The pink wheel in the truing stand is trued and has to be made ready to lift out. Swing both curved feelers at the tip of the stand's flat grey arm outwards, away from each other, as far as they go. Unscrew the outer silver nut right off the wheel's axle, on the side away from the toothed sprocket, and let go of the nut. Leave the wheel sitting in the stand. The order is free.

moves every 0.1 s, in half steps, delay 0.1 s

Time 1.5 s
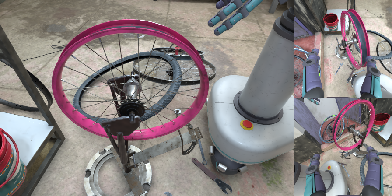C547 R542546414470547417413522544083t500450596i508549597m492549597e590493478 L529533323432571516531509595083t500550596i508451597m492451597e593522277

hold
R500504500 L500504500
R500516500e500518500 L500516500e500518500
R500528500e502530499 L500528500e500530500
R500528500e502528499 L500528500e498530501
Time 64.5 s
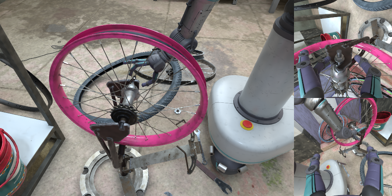C547 R542551414470547417413522544083t500450596i508549597m492549597e590499478 L490603364425564484566573483061t500527596i508437589m492472597e545526357

L543516494
L554498494
L545516494
L528538496
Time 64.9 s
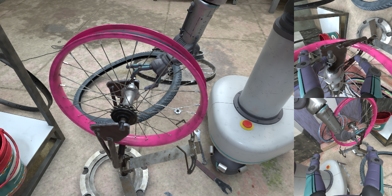C547 R542551414470547417413522544083t500450596i508549597m492549597e590499478 L499606363425564484566573483067t500527596i508437589m492461596e545526358

L506500499e496498489
L486452504e488456479
L449454509
L428482512
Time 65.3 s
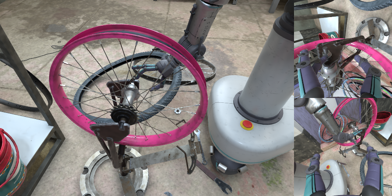C547 R542551414470547417413522544083t500450596i508549597m492549597e590499478 L498602363425564484566573483063t500527596i508437589m492470597e544523355

L447498508
hold
L498500501
L500500500
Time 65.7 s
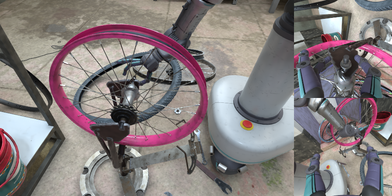C547 R542551414470547417413522544083t500450596i508549597m492549597e590499478 L489601365425564484566573483061t500527596i508437589m492473597e544526356

hold
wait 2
L515518498
L532532495
L546516492
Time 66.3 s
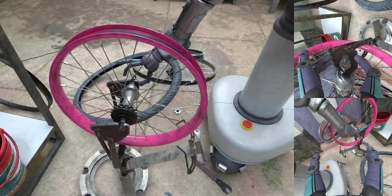C547 R542551414470547417413522544083t500450596i508549597m492549597e590499478 L491604364425564484566573483061t500527596i508437589m492473597e544528356

L553496492
L544516493
L528538496
L506500499
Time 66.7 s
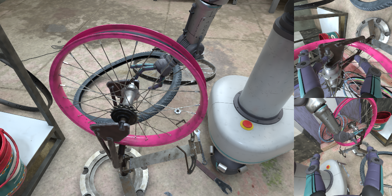C547 R542551414470547417413522544083t500450596i508549597m492549597e590499478 L501608363425564484566573483064t500527596i508437589m492467596e545528356

L483446503
L451448508
L429486509
L459520505
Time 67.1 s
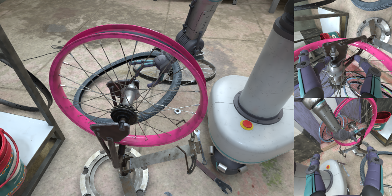C547 R542551414470547417413522544083t500450596i508549597m492549597e590499478 L494601364425564484566573483061t500527596i508437589m492473597e544524356

L509532499
L543516494
L554498494
L545518494
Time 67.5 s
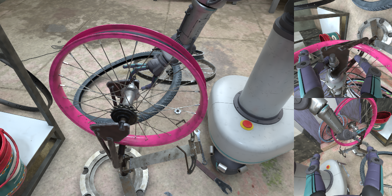C547 R542551414470547417413522544083t500450596i508549597m492549597e590499478 L497604363425564484566573483064t500527596i508437589m492466597e544525356

L528538496
L506500499
L483446503
L451448508
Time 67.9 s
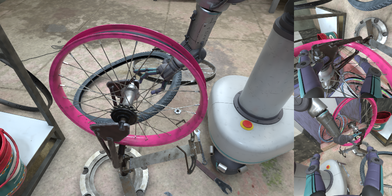C547 R542551414470547417413522544083t500450596i508549597m492549597e590499478 L499603363425564484566573483061t500527596i508437589m492472597e544523356

L430486511
L460520507
L509532499
L543516494
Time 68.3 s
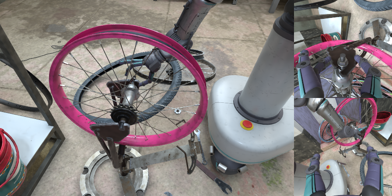C547 R542551414470547417413522544083t500450596i508549597m492549597e590499478 L492605364425564484566573483061t500527596i508437589m492473597e545528356

L553498492
L545518494
L526538497
L506500499
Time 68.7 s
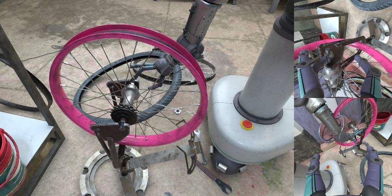C547 R542551414470547417413522544083t500450596i508549597m492549597e590499478 L500607363425564484566573483068t500527596i508437589m492459595e545528357

L483450503
L451450508
L430486511
L461520504
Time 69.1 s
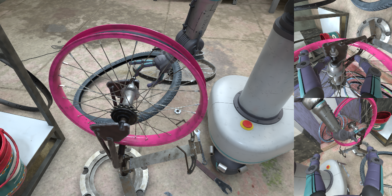C547 R542551414470547417413522544083t500450596i508549597m492549597e590499478 L492601364425564484566573483061t500527596i508437589m492473597e544524357

L509532499
L541516495
L554498494
L547518493
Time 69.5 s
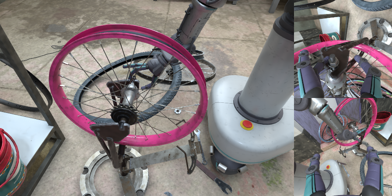C547 R542551414470547417413522544083t500450596i508549597m492549597e590499478 L496605364425564484566573483064t500527596i508437589m492466597e545525357

L528538496
L506500499
L483448503
L451448508
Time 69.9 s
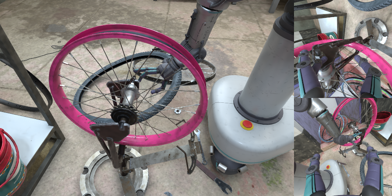C547 R541551414470547417413522544083t500450596i508549597m492549597e590499478 L500605363425564484566573483062t500527596i508437589m492470597e545523357

L429486509
L461522504
L509534499
L544516496
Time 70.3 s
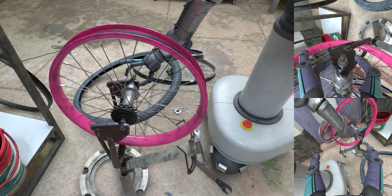C547 R542551414470547417413522544083t500450596i508549597m492549597e590499478 L491604365425564484566573483061t500527596i508437589m492473597e545528357

L554498494
L544516493
L528538496
L506500499e497496490
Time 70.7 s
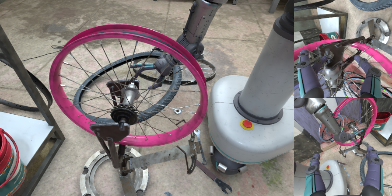C547 R542551414470547417413522544083t500450596i508549597m492549597e590499478 L500607363425564484566573483068t500527596i508437589m492458595e545528358

L484450505e493450492
L448452507
L430486511
L462520506
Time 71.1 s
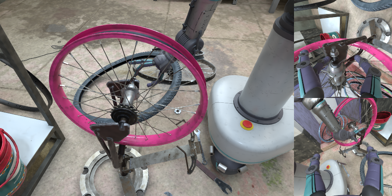C547 R542551414470547417413522544083t500450596i508549597m492549597e590499478 L494601364425564484566573483062t500527596i508437589m492472597e544524357

L511534498
L543516494
L554498494
L545516494
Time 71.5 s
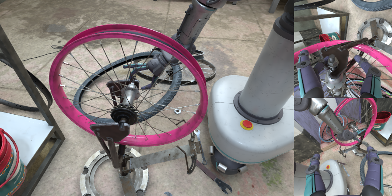C547 R542551414470547417413522544083t500450596i508549597m492549597e590499478 L496605364425564484566573483064t500527596i508437589m492466597e545525357

L528538496
L506500499
L483450503
L451450508
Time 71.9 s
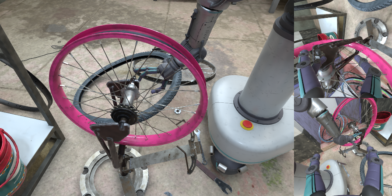C547 R541551414470547417413522544083t500450596i508549597m492549597e590499478 L500605364425564484566573483063t500527596i508437589m492470597e545523357

L430486511
L459520505
L509534499
L543516494
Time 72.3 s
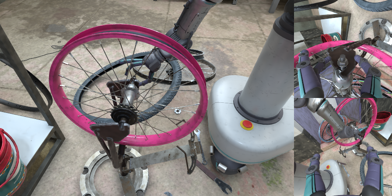C547 R542551414470547417413522544083t500450596i508549597m492549597e590499478 L491604365425564484566573483061t500527596i508437589m492473597e545528357

L553498492
L545516494
L528538496
L506500499
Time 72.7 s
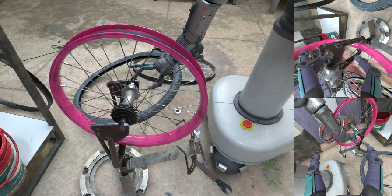C547 R542551414470547417413522544083t500450596i508549597m492549597e590499478 L500607364425564484566573483069t500527596i508437589m492458595e545528358

L486452504
L449454509
L427482510
L447498508
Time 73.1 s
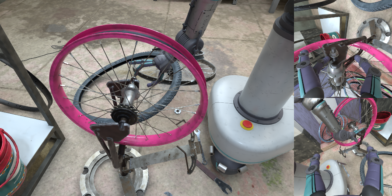C547 R542551414470547417413522544083t500450596i508549597m492549597e590499478 L491601365425564484566573483062t500527596i508437589m492472597e545524358

L481500504500502500500
hold
hold
hold
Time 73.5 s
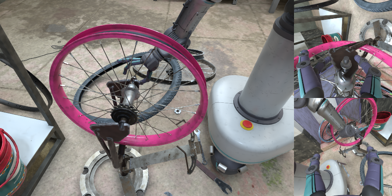C547 R542551414470547417413522544083t500450596i508549597m492549597e590499478 L489601365425564485566573482061t500527596i508437589m492473597e545526358

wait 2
L514518496
L531532494500498500500
L546516492
L554498494
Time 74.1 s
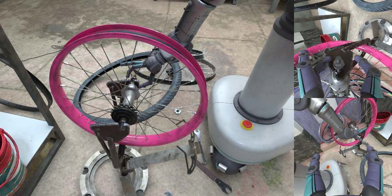C547 R542551414470547417413522544083t500450596i508549597m492549597e590499478 L493605365425564484566573483062t500527596i508437589m492471597e545527358

L545516494
L526538497
L504500500
L485444502
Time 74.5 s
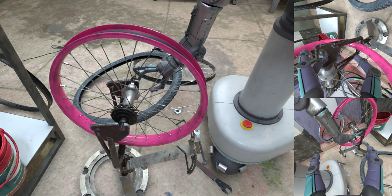C547 R542551414470547417413522544083t500450596i508549597m492549597e590499478 L501609364425564484566573483062t500527596i508437589m492471597e545527358

L453448507
L430486511
L460520507
L509532499
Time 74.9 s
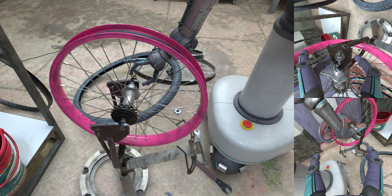C547 R542551414470547417413522544083t500450596i508549597m492549597e590499478 L490602365425564484566573483061t500527596i508437589m492473597e545526358

L543516494
L553498492e494478490
L545518494e494506482
L526538497
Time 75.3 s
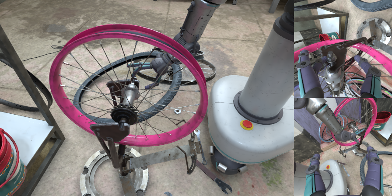C547 R542551414470547417413522544083t500450596i508549597m492549597e590499478 L500606364425564484566573483065t500527596i508437589m492465596e545526356

L504500500
L483444503
L451448508
L432486510
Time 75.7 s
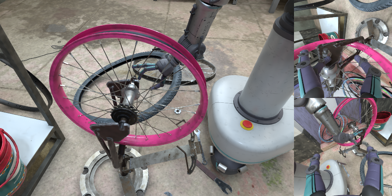C547 R542551414470547417413522544083t500450596i508549597m492549597e590499478 L496601365425564484566573483061t500527596i508437589m492473597e544523356

L461520504
L509534499
L541516495
L553498492
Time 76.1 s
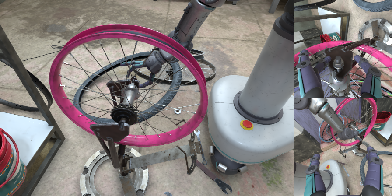C547 R542551414470547417413522544083t500450596i508549597m492549597e590499478 L493605365425564484566573483062t500527596i508437589m492471597e545527356

L545516494
L528538496
L506500499
L483448503
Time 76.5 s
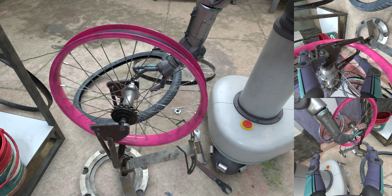C547 R542551414470547417413522544083t500450596i508549597m492549597e590499478 L501609364425564484566573483064t500527596i508437589m492467596e545527357

L451448508
L430486511
L459520505
L509534499
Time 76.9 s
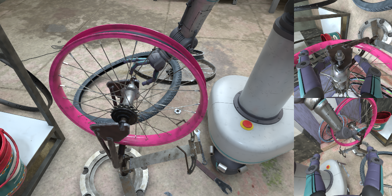C547 R542551414470547417413522544083t500450596i508549597m492549597e590499478 L491603365425564484566573483061t500527596i508437589m492473597e545526356

L543518494
L554498494
L545516494
L528538496
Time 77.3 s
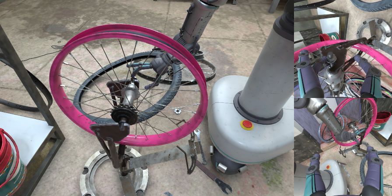C547 R542551414470547417413522544083t500450596i508549597m492549597e590499478 L499605364425564484566573483065t500527596i508437589m492466597e545526357

L506500499
L483450503
L451450508
L430486511
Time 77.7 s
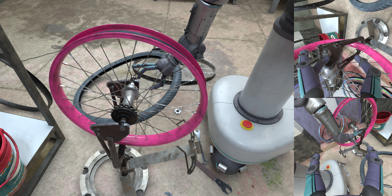C547 R542551414470547417413522544083t500450596i508549597m492549597e590499478 L498602364425564484566573483062t500527596i508437589m492472597e544522357

L460520507
L509534499
L543516494
L553498492
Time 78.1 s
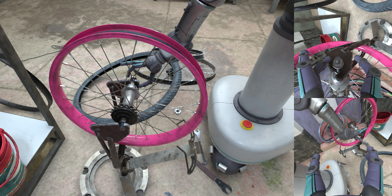C547 R542551414470547417413522544083t500450596i508549597m492549597e590499478 L494605365425564484566573483063t500527596i508437589m492468597e545527357

L545516494
L528538496
L506500499
L483450503
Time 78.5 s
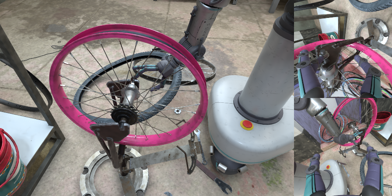C547 R542551414470547417413522544083t500450596i508549597m492549597e590499478 L501608364425564484566573483066t500527596i508437589m492463596e545527358

L451450508
L432486510
L461520504
L508534498
